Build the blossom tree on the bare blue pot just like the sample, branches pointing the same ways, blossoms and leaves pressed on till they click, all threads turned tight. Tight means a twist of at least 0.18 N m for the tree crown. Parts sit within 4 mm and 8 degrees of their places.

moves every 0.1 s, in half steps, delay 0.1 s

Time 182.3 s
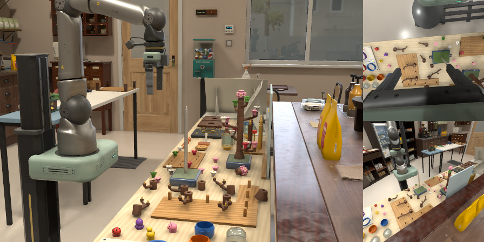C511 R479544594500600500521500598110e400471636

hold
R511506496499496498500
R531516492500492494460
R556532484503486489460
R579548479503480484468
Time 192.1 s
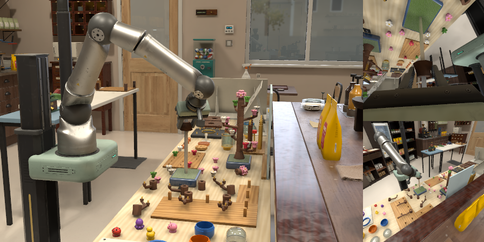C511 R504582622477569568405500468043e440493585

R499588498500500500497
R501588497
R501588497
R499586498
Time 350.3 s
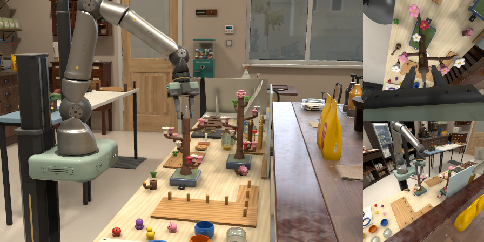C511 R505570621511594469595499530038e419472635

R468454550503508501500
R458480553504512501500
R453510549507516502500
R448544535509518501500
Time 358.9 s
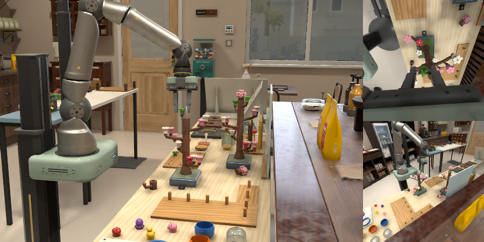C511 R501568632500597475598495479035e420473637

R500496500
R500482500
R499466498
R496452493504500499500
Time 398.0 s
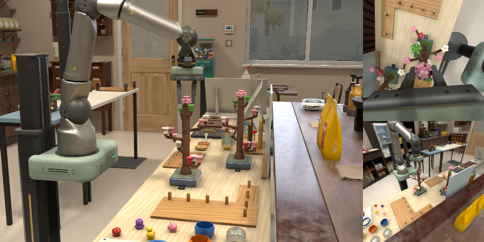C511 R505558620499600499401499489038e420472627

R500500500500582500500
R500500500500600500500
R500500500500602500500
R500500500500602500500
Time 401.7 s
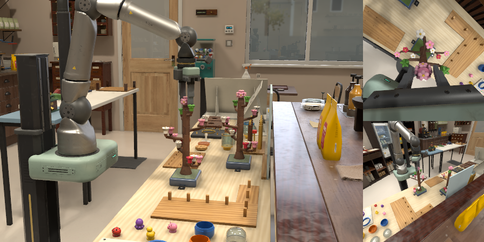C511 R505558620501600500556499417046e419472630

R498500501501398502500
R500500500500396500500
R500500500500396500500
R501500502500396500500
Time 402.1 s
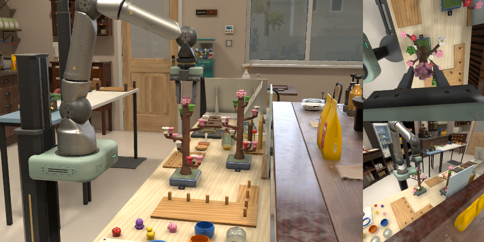C511 R505558620501600500598500481046e419472629

R500500500500396500500
R498498501500396500500
R500500500500396500500
R500500500500396500500
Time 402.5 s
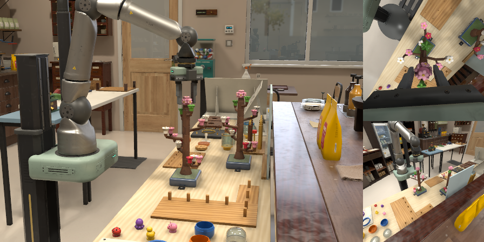C511 R505558620500600500582500557046e419472629

R500500500500396500500
R500500500500396500500
R500500500500396500500
R500500500500396500500
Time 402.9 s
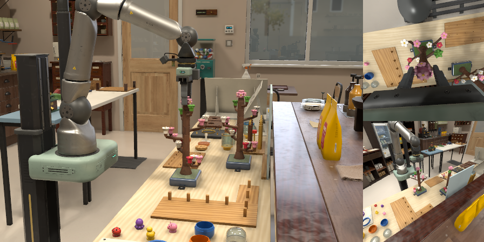C511 R505558620500600500517500598046e420472629

R500500500500396500500
R499500498500396500500
R500500500500396500500
R500500500500396500500
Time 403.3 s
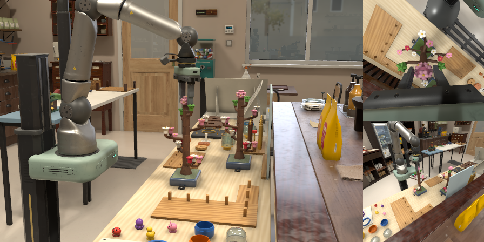C511 R505558620499600500442500581046e420472629

R500500500500396500500
R500500500500396500500
R500500500500396500500
R500500500500396500500
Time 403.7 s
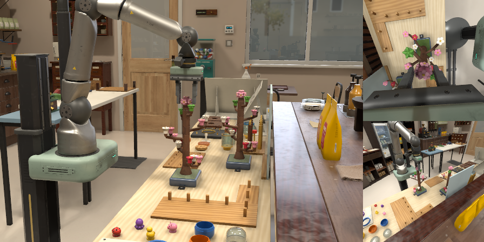C511 R505558620499600500401499516046e420472628

R500500500500396500500
R500500500499396498500
R500500500499396498500
R500500500500404500500
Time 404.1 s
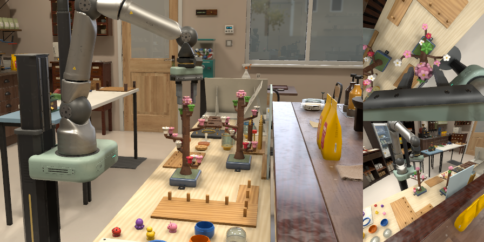C511 R505558620500600499419500441046e419472628

R502500499500440500500
R500500500
hold
R500500500500500500496
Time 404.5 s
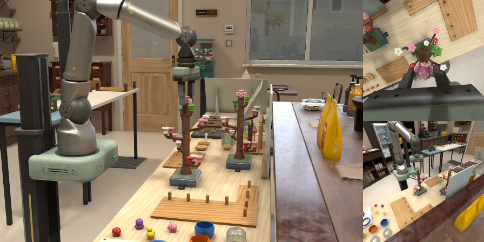C511 R505558620501600499446500416046e419472628

hold
R500500500500500500496
hold
R500500500500500500496
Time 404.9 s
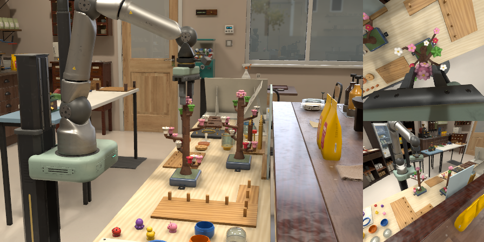C511 R505558619501600499446500416038e419472628

hold
R500500500500508500496
R500500500500544500505
R500500500500584500500
R500500500500602500500
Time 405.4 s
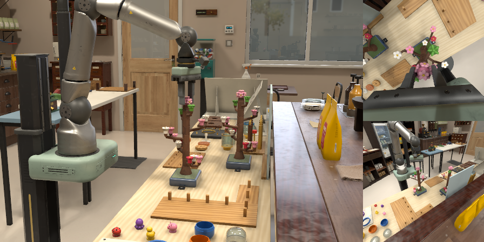C511 R505558619501600499428500430037e419472628

R500500500500604500500
R501500502500604500500
R501500502500604500500
R501500502500606500500
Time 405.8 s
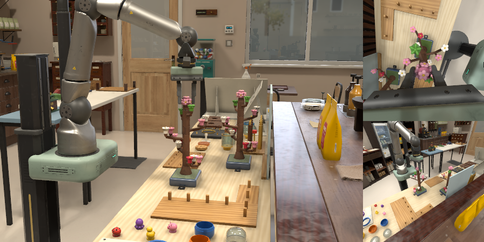C511 R505558619500600499400500502037e419472628

R501500502500606500500
R501500502500604500500
R501500502500604500500
R501500502500606500500
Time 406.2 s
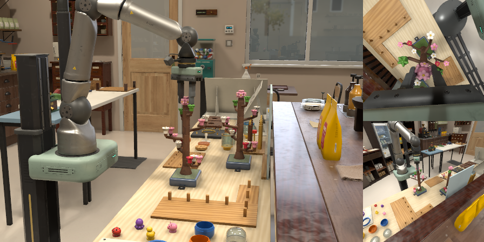C511 R505558619499600499432500573037e420472629

R501500502500606500500
R501500502500604500500
R503500501500604500500
R503500501500604500500
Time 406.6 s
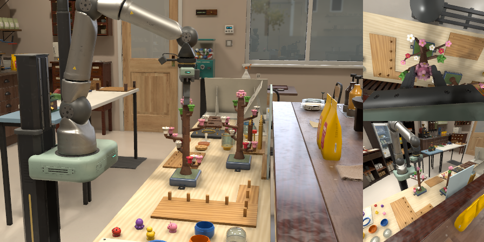C511 R505558620499600500505500600037e420472629

R503500501500604500500
R503500501500606500500
R502498499500604500500
R502498499500604500500
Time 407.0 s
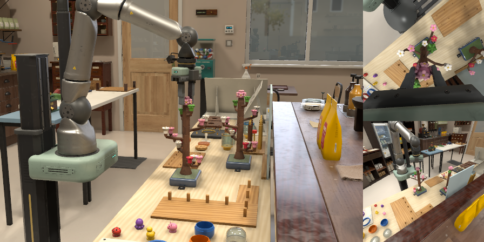C511 R505558620499600501575500566037e420472629

R502498499500606500500
R502498499500606500500
R502498499500604500500
R502498499500604500500
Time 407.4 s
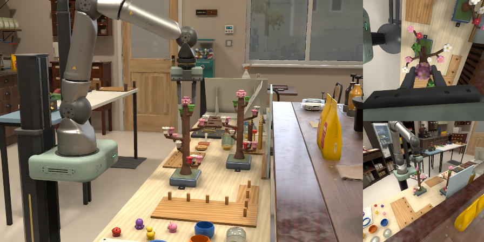C511 R505558620500600501600500493037e419472630

R500498500500606500500
R500498500500606500500
R500498500500604500500
R500498500500604500500
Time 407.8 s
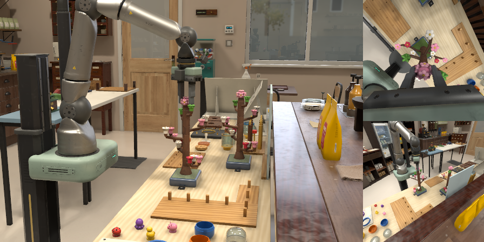C511 R505558620501600500564500423037e419472630

R500498500500598500500
R500498500500560500500
R500498500500520500500
hold
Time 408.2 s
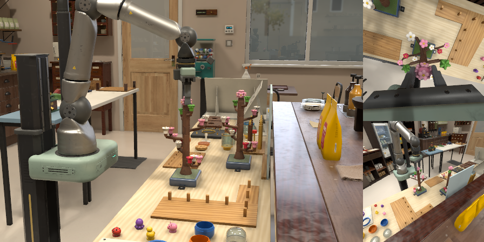C511 R505558620501600500515500401037e419472630

hold
hold
hold
R500496500
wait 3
R500496500500500500510
R500496500500500500508
hold
hold
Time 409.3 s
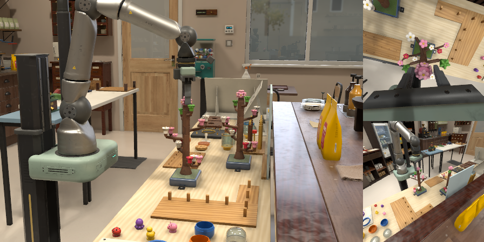C511 R505557620501600500513500401046e419472630

R500502500500494500500
R500502500500456500500
R500500500500416500500
R500500500500400500500
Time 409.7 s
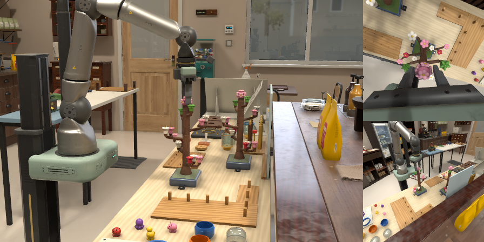C511 R505558620501600500527500404045e419472630

R498500501500396500500
R499500503500396500500
R500500500500396500500
R500500500500396500500
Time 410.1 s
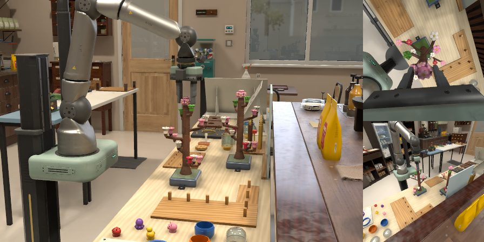C511 R505558620501600501587500450045e419472630

R500500500500396500500
R500500500500394500500
R500500500500396500500
R500500500500396500500
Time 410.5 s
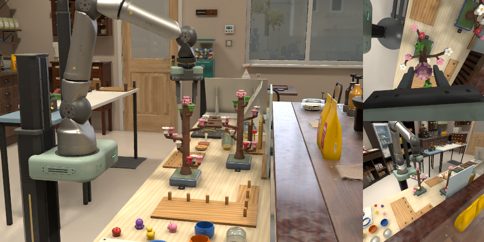C511 R505558620500600501596500528045e419472630

R500500500500396500500
R500500500500396500500
R500500500500396500500
R500500500500394500500
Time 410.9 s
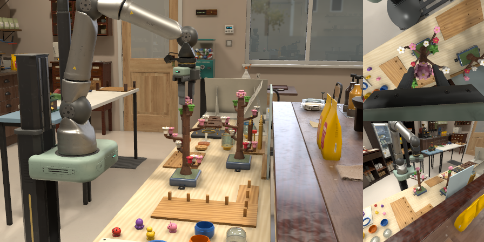C511 R505558620499600501548500588045e420472629

R500500500500394500500
R500498500499396498500
R500498500499396498500
R499500498500396500500
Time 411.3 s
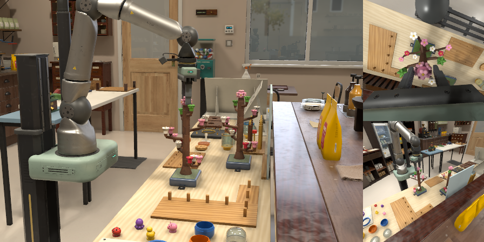C511 R505558620499600500470500596045e420472629

R499502498500396500500
R500500500500396500500
R500500500500396500500
R502500499500396500500
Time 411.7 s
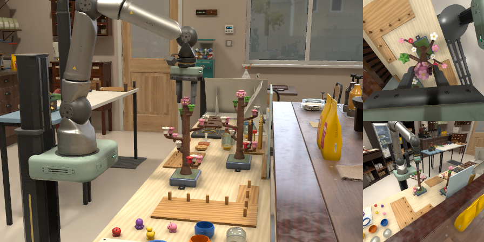C511 R505558620499600500411500546045e419472629

R500500500500396500500
R500500500500396500500
R500500500500396500500
R500500500500396500500
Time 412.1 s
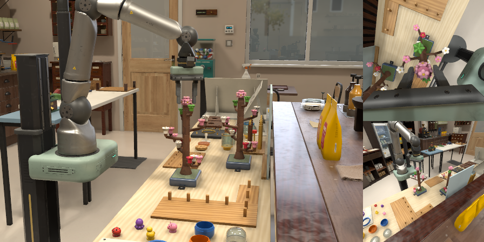C511 R505558620500600499405499469045e419472629

R501500502500404500500
R500500500500440500500
hold
R500500500500496500500
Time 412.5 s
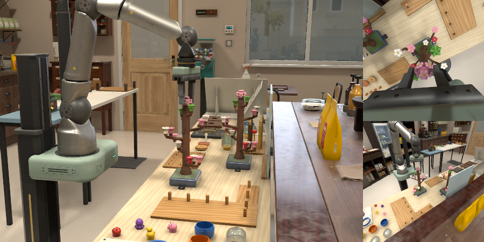C511 R505558620500600499443499418045e419472629

R500500500500500500496
hold
R500500500500500500496
hold
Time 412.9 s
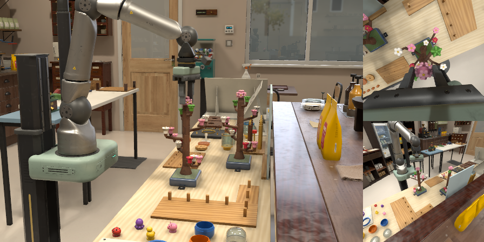C511 R505558620500600499445499417041e419472629

R500500500500500500496
hold
R500500500500508500496
R500500500500544500505
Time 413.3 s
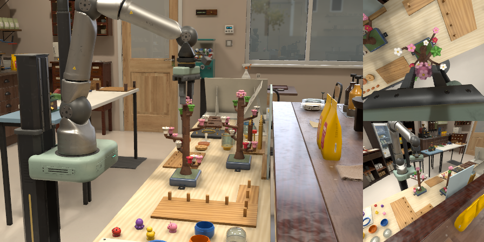C511 R505558620500600499445499417037e419472629

R500500500499584498500
R500500500499602498500
R501500502500604500500
R501500502500604500500
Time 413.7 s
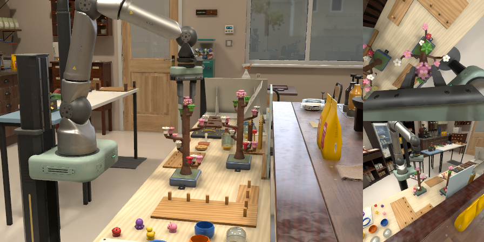C511 R505558619500600499410500456037e419472629

R501500502500604500500
R501500502500606500500
R501500502500606500500
R501500502500604500500
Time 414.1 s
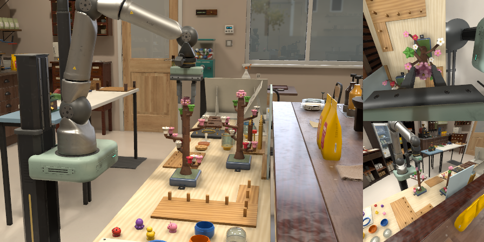C511 R505558619499600499406500534037e420472629

R501500502500604500500
R501500502500604500500
R501500502500604500500
R501500502500606500500
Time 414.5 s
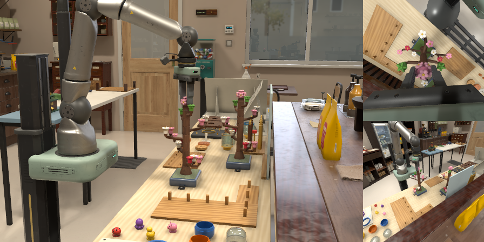C511 R505558620499600500458500591037e420472629

R501500502500606500500
R501500502500604500500
R501498502500604500500
R503498501500604500500
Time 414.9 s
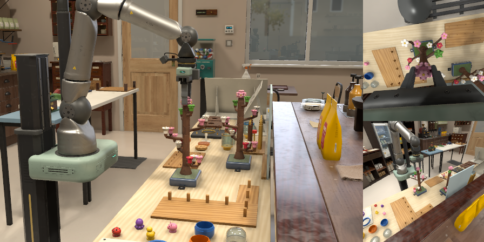C511 R505558620499600501536500593037e420472630

R503498501500604500500
R503498501500604500500
R503498501500606500500
R502498499500606500500
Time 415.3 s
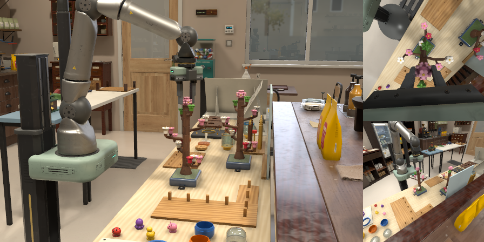C511 R505558620500600501592500540037e419472630

R500498500500604500500
R500498500500604500500
R500498500500604500500
R500498500500606500500
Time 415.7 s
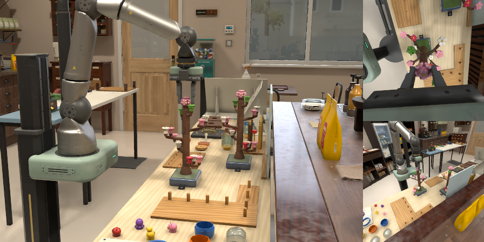C511 R505558620501600501593499462037e419472630

R500498500500606500500
R500498500500604500500
R500498500500598500500
R500498500500560500500
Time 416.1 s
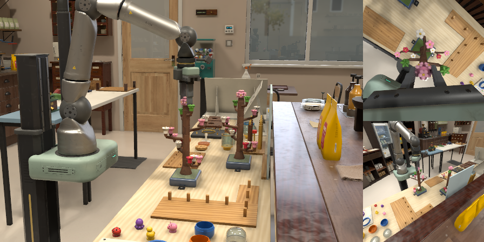C511 R505558620501600500538499407037e419472631

R500498500500520500500
R500498500500504500500
hold
hold
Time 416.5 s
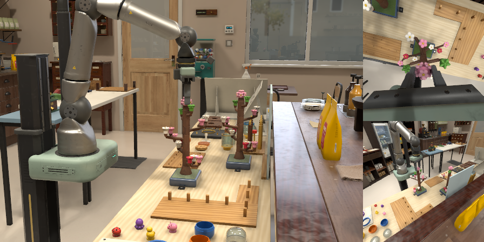C511 R505558620501600500511499401037e419472631

hold
R500498500500500500510
R500498500500500500509
R500500500500492500500
R500500500500456500500
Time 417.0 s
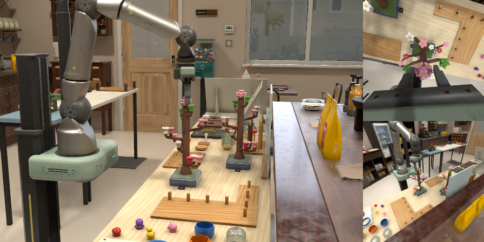C511 R505558620501600500511499401046e419472631

R500500500501416502500
R501500502500398500500
R501502502500396500500
R498500501500396500500
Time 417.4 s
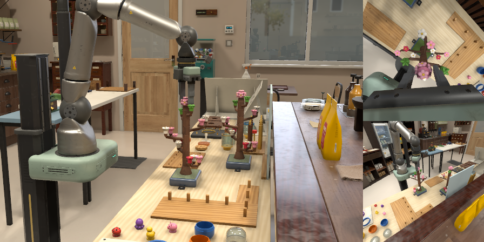C511 R505557620501600500552500414046e419472631

R499500498500396500500
R500500500500394500500
R500500500500394500500
R500500500500396500500
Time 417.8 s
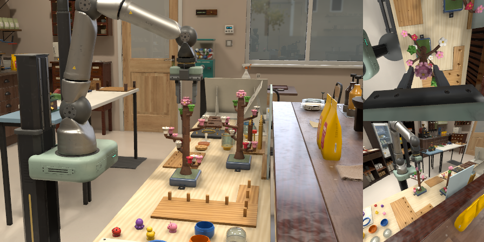C511 R505558620501600501599499487046e419472630

R500500500500396500500
R500500500500394500500
R500500500500394500500
R500500500500396500500
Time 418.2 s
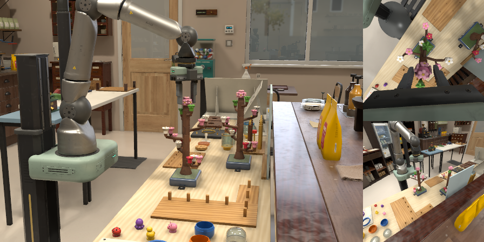C511 R505558620500600501578499562046e419472630

R500500500500396500500
R500500500500396500500
R500500500500396500500
R500500500500396500500
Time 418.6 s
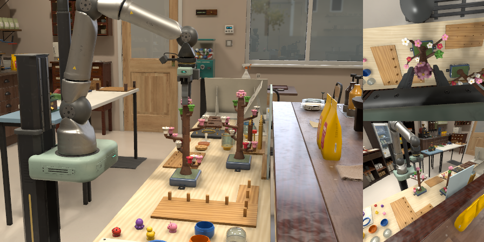C511 R505558620499600501511499599046e420472630

R500500500500396500500
R500500500500394500500
R499500498500394500500
R499500498499396498500
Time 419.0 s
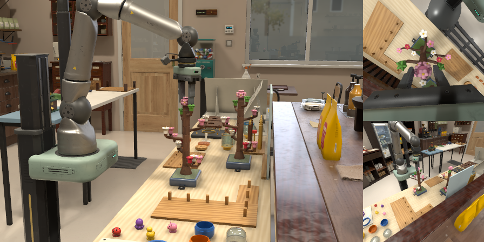C511 R505558620499600500436499577046e420472629

R500500500499396498500
R500498500500396500500
R500500500500396500500
R500500500500396500500
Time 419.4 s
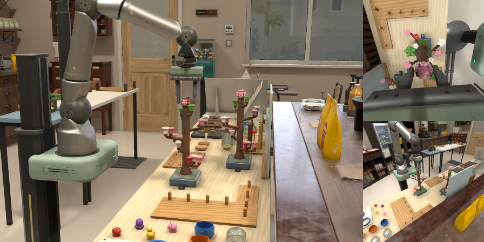C511 R505558620500600500400500508046e419472629

R500500500500394500500
R502500499500394500500
R500500500500402500500
R501500502500440500500
